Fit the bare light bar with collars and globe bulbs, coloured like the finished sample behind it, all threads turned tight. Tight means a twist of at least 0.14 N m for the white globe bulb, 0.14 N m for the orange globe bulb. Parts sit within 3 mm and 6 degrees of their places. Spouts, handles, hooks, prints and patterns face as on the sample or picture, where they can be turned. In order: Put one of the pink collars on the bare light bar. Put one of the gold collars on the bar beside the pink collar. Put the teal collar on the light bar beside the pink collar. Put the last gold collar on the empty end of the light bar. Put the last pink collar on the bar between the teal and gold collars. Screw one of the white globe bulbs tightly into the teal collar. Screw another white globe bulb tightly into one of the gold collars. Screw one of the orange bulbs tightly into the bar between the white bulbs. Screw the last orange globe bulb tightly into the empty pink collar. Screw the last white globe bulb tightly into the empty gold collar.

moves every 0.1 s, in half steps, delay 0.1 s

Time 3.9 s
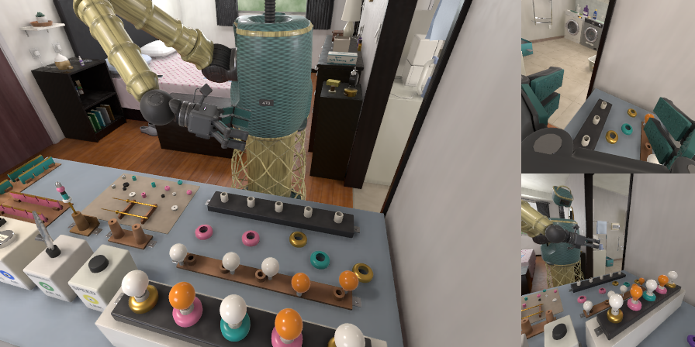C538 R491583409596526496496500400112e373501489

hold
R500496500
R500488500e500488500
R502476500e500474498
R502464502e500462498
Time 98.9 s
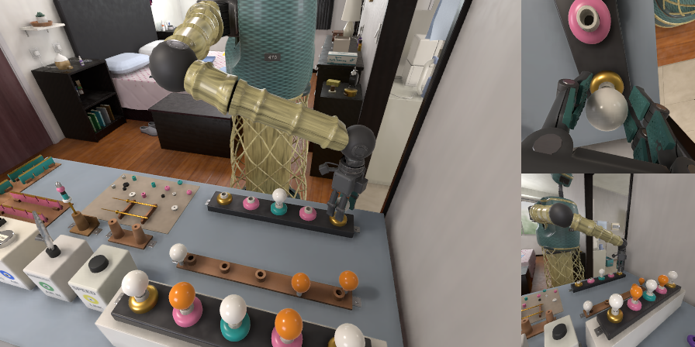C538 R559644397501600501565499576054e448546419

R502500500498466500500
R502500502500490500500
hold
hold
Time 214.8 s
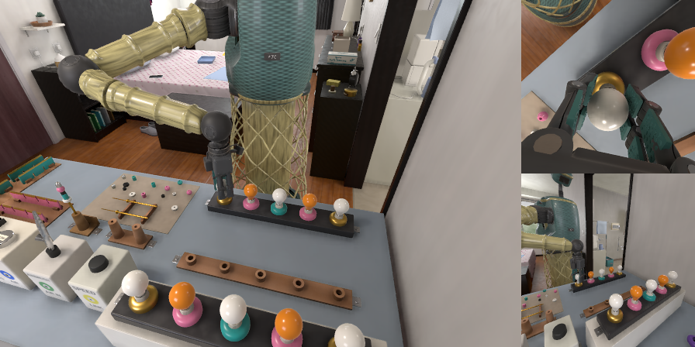C538 R467645421499600500518500402041e359566467

R500502502500604498500
R500502502500606498500e498524512
R500502502500604498500
R500502502500604498500e500524512
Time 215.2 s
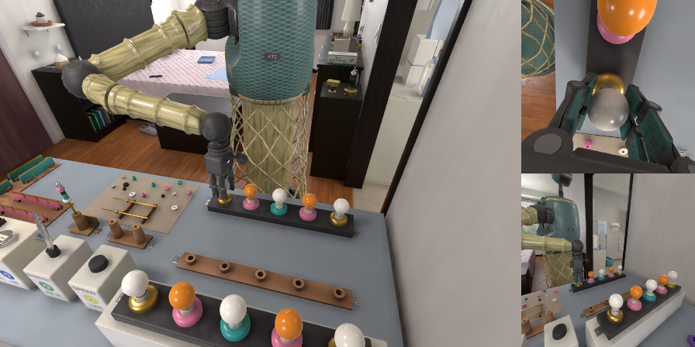C538 R467645421500600500443500418041e359571469

R500502502500604500500
R500502502500604500500e502526512
R500502502500604498500
R502502502500604498500e502526512
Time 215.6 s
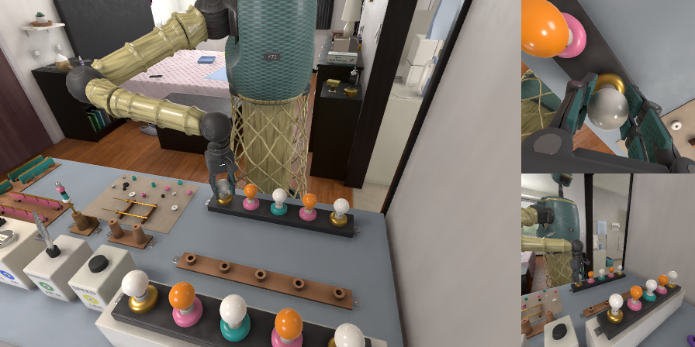C538 R467645421499600500404499473041e359575470

R502502502500602498500
R502502502500592498500e502524512
R502502502500580498500
R502502502500562498500
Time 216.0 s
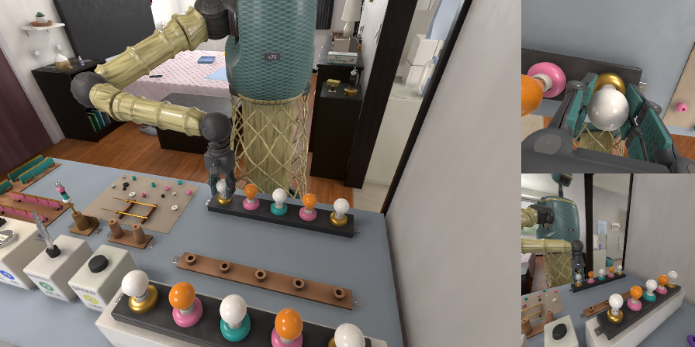C538 R467645421499600500411499545041e359579472

R502500502500546498500
R502500502500526498500e499510506
hold
hold
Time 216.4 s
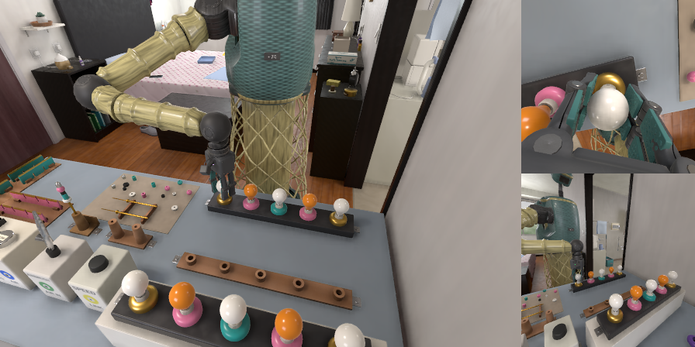C538 R467645421500600500431500572041e360582473

hold
R502500502500504500540
R502500502500504500540
R502500502498502498540
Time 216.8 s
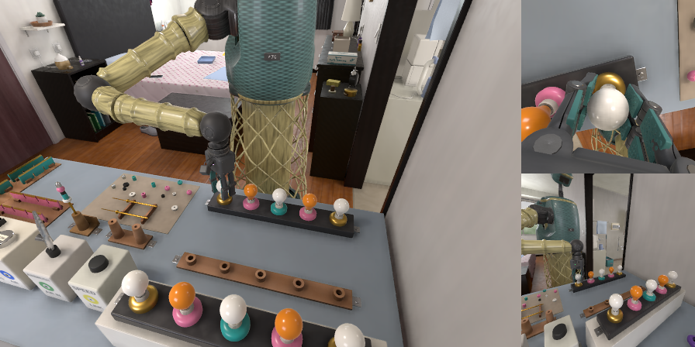C538 R467645422499600500432499573046e360582473

R502500500498500500529
R500500500500500500500
hold
hold
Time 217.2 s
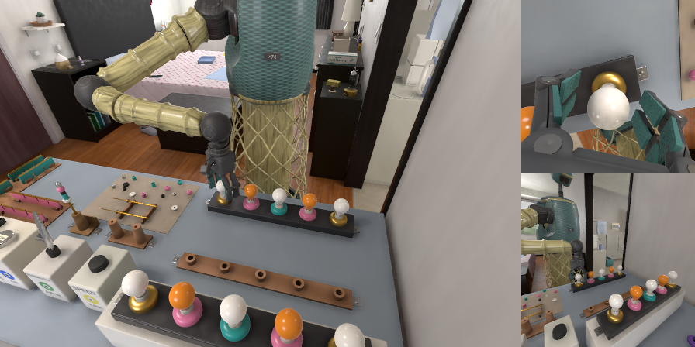C538 R467646422500600500432500573083e359582474

hold
R500488502
R503472504
R503450510
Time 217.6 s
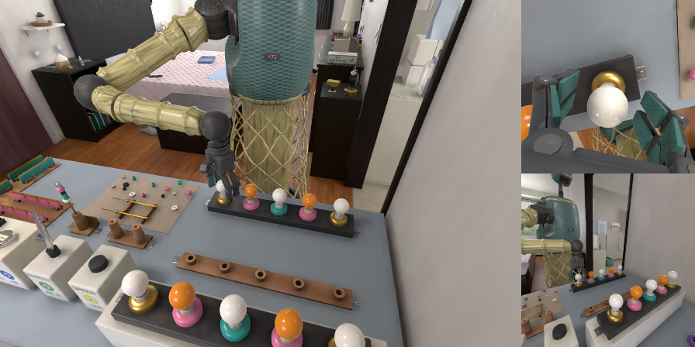C538 R467644422500600500432500573084e359581474

R507430521e497480494
R509420533e495480497
R513418545e495474493
R513424549e495476493
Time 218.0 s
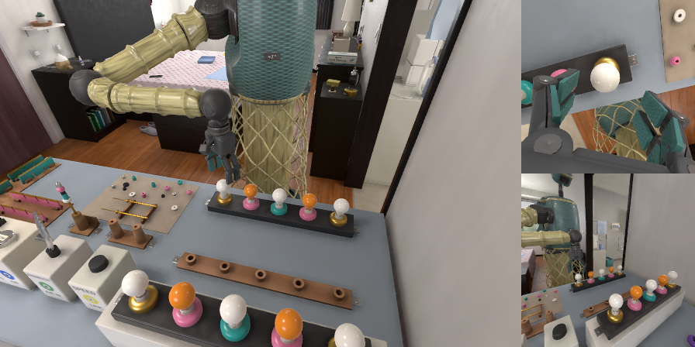C538 R469629427500600499432501573084e358577473

R514432551e499480492
R513444545e499484492
R511460533
R507478519
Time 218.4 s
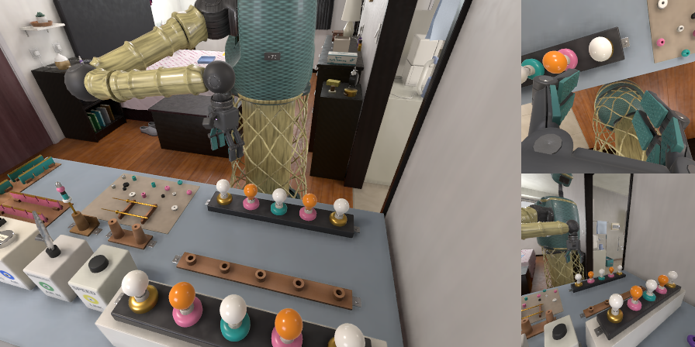C538 R471615437500600499432501573084e357572471

R503492508
hold
hold
hold
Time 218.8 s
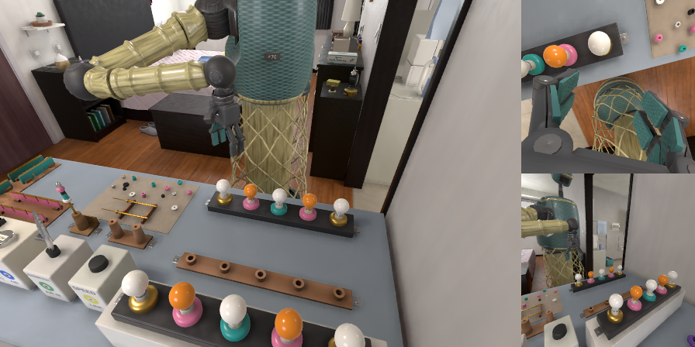C538 R472613439500600499432500573084e357571471

hold
hold
hold
hold
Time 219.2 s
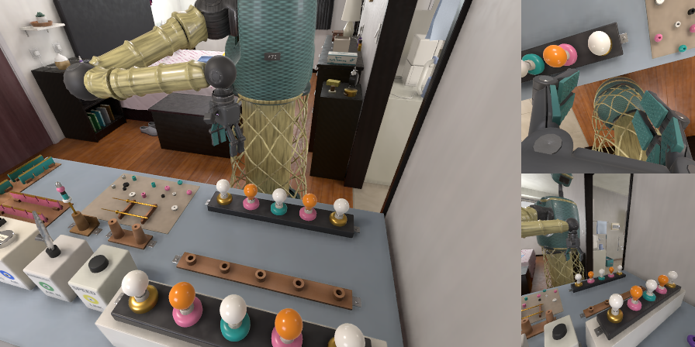C538 R472613439500600500432500573084e357571471

hold
hold
hold
hold
